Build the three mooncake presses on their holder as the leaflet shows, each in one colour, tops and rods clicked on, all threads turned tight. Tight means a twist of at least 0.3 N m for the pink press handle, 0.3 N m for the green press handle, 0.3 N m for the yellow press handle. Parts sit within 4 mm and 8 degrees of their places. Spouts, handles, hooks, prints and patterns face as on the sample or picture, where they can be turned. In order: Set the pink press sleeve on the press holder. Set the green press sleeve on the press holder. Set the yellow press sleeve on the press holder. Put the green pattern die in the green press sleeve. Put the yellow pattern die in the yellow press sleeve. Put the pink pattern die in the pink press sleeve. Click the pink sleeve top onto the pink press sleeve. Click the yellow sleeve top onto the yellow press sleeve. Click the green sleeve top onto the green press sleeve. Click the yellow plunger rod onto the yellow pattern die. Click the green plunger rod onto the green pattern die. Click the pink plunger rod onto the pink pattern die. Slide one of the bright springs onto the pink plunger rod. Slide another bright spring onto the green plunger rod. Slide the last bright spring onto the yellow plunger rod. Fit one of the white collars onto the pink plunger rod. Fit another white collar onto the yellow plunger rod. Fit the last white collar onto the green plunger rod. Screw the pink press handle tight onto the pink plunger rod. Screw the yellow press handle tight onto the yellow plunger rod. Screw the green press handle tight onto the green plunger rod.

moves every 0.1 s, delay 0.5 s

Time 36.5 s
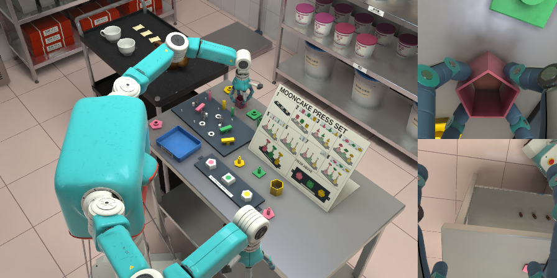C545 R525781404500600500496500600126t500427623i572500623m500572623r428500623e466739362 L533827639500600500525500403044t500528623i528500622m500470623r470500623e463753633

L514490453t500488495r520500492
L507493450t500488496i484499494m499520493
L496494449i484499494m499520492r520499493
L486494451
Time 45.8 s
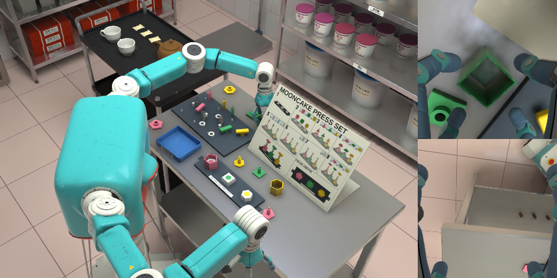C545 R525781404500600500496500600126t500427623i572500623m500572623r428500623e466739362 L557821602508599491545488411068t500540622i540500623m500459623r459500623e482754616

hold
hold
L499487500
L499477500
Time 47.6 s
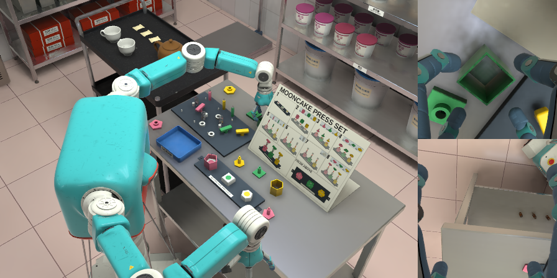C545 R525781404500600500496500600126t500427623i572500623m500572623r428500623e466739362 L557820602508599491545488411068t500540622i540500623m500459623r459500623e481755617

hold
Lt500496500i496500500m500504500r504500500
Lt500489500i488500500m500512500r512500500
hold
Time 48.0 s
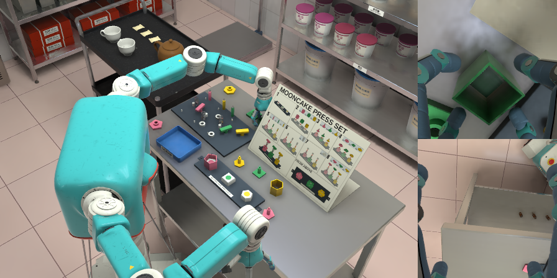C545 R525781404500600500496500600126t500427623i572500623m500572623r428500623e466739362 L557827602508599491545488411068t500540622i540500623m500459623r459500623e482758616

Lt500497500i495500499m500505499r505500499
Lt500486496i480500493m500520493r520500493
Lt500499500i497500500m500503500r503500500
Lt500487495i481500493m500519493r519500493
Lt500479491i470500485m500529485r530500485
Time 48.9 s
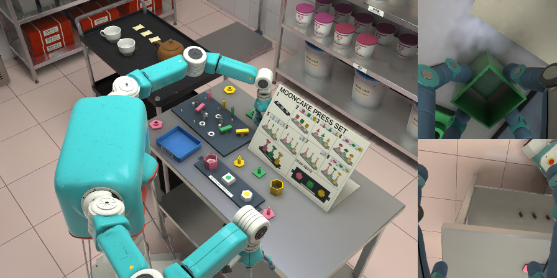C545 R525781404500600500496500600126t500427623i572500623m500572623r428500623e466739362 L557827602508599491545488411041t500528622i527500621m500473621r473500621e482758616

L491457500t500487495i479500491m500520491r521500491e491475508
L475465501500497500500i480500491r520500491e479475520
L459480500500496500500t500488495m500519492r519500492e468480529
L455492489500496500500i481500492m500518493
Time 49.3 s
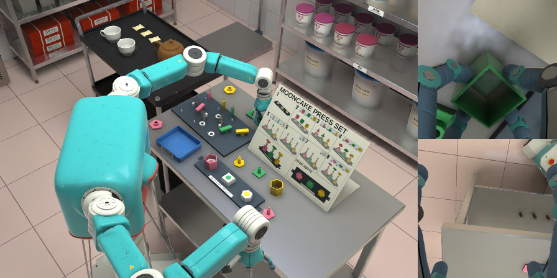C545 R525781404500600500496500600126t500427623i572500623m500572623r428500623e466739362 L557825602508599491546488412039t500527622i526500622m500475621r474500622e482757616

L459498474500497501500t500488496
L470501459500497501500m500517493
L480501452500497500500t500489496i482500492r518500493
L485500449500497500500
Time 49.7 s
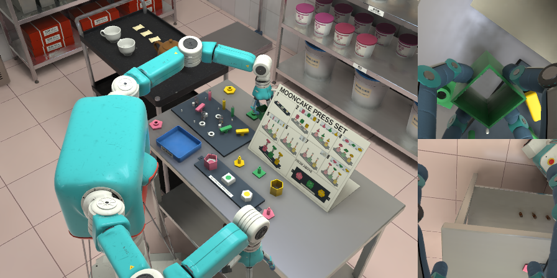C545 R525781404500600500496500600126t500427623i572500623m500572623r428500623e466739362 L554811602509599491548488413039t500527622i526500622m500474622r473500622e477748621

L485500449500497501500i483500493m500516493r517500493
L485500449500497501500e518495483
L485500449500497500500t500490497m500515494r516500494
L485500449500497500500i484500494
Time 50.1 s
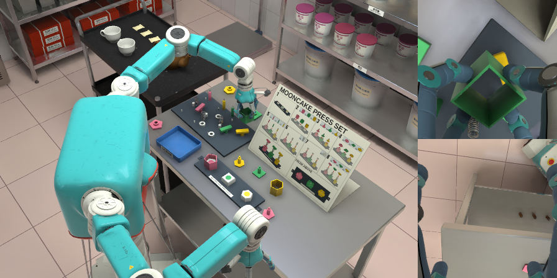C545 R525781404500600500496500600126t500427623i572500623m500572623r428500623e466739362 L535809592509599492553488416040t500527622i526500622m500474622r473500622e467743629

L484500449499497500500
L485500450499497500500t500491496i485500494m500514494
L485500450500497500500t500491497m500513495r514500495
L485500450500497500500t500492497i486500495
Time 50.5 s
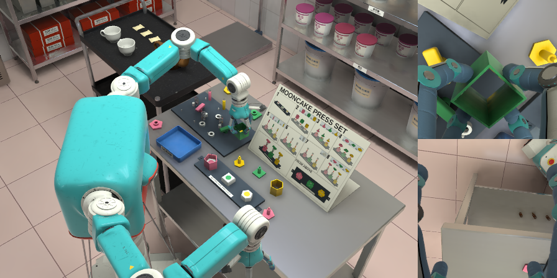C545 R525781404500600500496500600126t500427623i572500623m500572623r428500623e466739362 L529809569509599492557488419040t500527622i526500622m500474622r473500622e473742623

L486500453500497500500
L489500464
L492499475500499500500
L495498487
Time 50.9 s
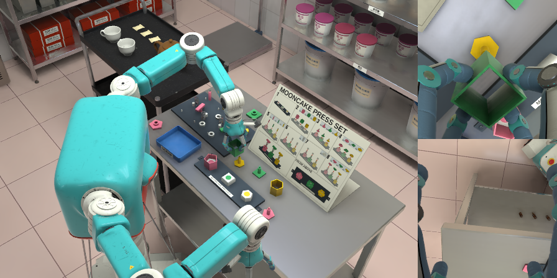C545 R525781404500600500496500600126t500427623i572500623m500572623r428500623e466739362 L523810546510599492560487421040t500528622i526500622m500474622r473500622e483742612

hold
hold
hold
hold
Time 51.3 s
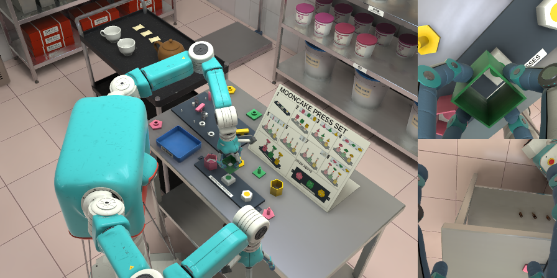C545 R525781404500600500496500600126t500427623i572500623m500572623r428500623e466739362 L518810526510599493563488424040t500528622i526500622m500474622r473500622e491742598

L499509500e501503499
L499518501e502507498
L499519501
L499515501
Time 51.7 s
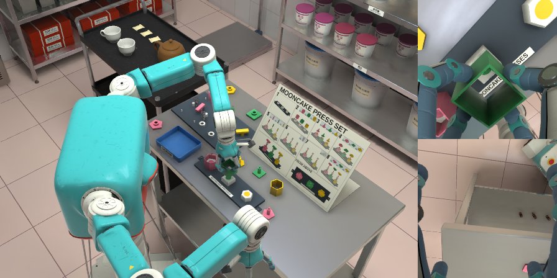C545 R525781404500600500496500600126t500427623i572500623m500572623r428500623e466739362 L517810523510599493564488424040t500528622i526500622m500474622r473500622e493742595

L499512501
L499511500
L499511500
L499511500
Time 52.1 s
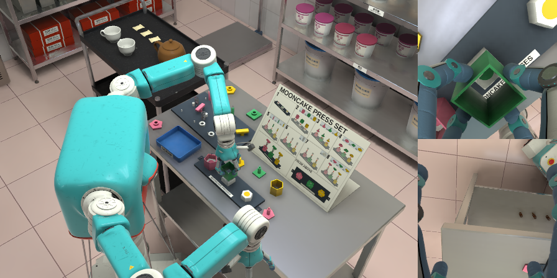C545 R525781404500600500496500600126t500427623i572500623m500572623r428500623e466739362 L517816523510599492564488424040t500528622i526500622m500474622r473500622e493744595

L500507500
hold
hold
Lt500496499i492500498m500507498r508500498
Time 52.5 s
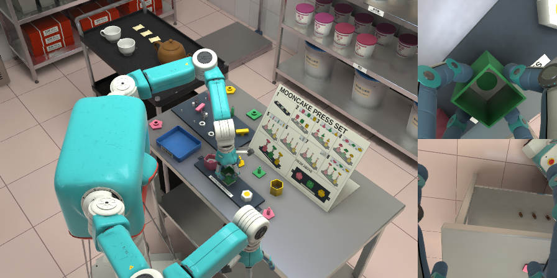C545 R525781404500600500496500600126t500427623i572500623m500572623r428500623e466739362 L517822523510599492564488424040t500528622i526500622m500474622r473500622e494747595

L499499500t500499500i499500500m500501500r501500500
L500498500t500502500i501500500m500499500r499500500
L500496500t500503500i503500500m500497500r497500500
L499489500t500504500i504500500m500496500r496500500
L498480501t500507500i509500500m500491500r492500500
L493472504t500506500
L488468506t500505501m500493501r494500501
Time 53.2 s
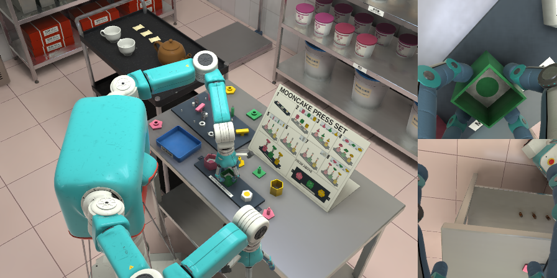C545 R525781404500600500496500600126t500427623i572500623m500572623r428500623e466739362 L517824523510599492564488424041t500528623i527500622m500473622r473500622e494749594

L488472507i504500501
L490480506
L493490504t500501500r499500500
L497496501m500499500
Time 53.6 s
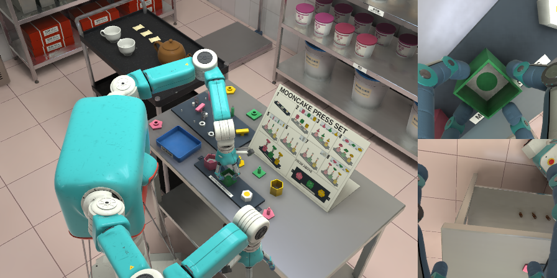C545 R525781404500600500496500600126t500427623i572500623m500572623r428500623e466739362 L517821523510599492564488424048t500532623i530500623m500470622r469500622e494747595

hold
hold
B500500501
B500500507
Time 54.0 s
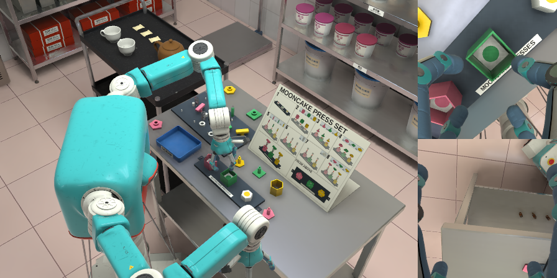C545 R525781404500600500496500600126t500427623i572500623m500572623r428500623e466739362 L512809526510599492564488424062t500538624i538500623m500463623r463500623e491740599

B499500519
B499500534
R499498501 B499501547
L500499501 B498503556
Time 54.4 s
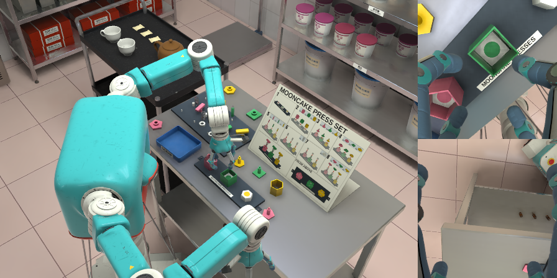C545 R525781404500600500496500600126t500427623i572500623m500572623r428500623e466739362 L512808526510599492564488424063t500538623i539500624m500462623r462500623e490740600

R501500501 B498504564
R500499501 L499499501 B498506571
B498508573
B497511573
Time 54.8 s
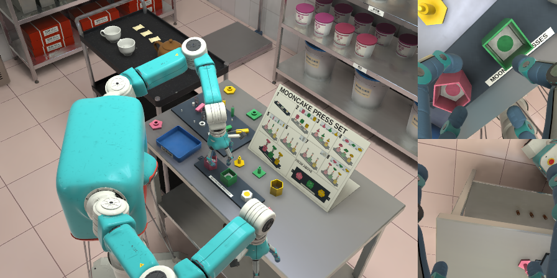C545 R530780411501600500489500599126t500427623i572500623m500572623r428500623e473739365 L509808532510599493569488428063t500538623i539500624m500462623r462500623e485740603

R500499501 L500499501500499500500 B497513570
L500499500 B497516564
B496518554
B495521541
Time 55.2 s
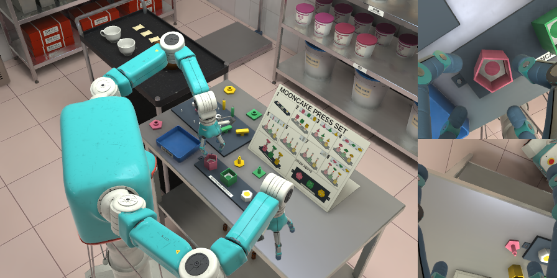C545 R545781434500600500470500595126t500427623i572500623m500572623r428500623e496739376 L500808548512599495581488443063t500538623i539500624m500462623r462500623e464740612

R499499498 L500498498 B495523534
B496524522
R499499499 B496526509
L500499499500501500500
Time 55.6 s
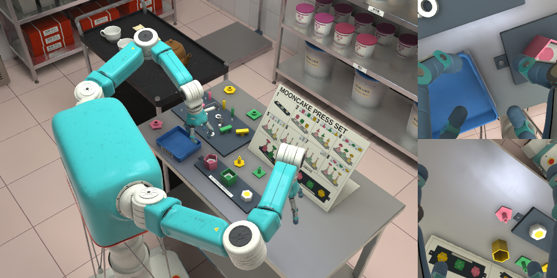C545 R556781462500600500450500587126t500427623i572500623m500572623r428500623e521739395 L488808564512599498592488462063t500538623i539500624m500462623r462500623e438740619

hold
hold
R500499500
hold
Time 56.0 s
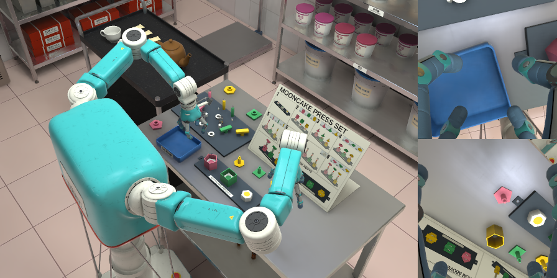C545 R559781473500600500443500582126t500427623i572500623m500572623r428500623e532739406 L483808569512599499595488470063t500538623i539500624m500462623r462500623e426740620

L499498499
hold
hold
R500500501t500501500i499500500m500499500r501500500 L498499501t500499500i499500500m500501500r501500500 B500500500
